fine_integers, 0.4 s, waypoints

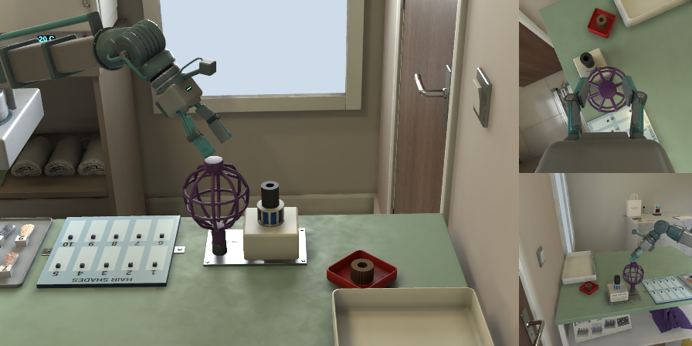R 725 -569 251, 58 -23 -78, -37 -93 0, 56. Camera 861 -1924 899, -4 88 -47, 100 2 -3
72493,-56948,25113,27986,-5408,9798,5587

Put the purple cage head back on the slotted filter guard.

71907,-57024,21587,27693,-5509,10288,5587
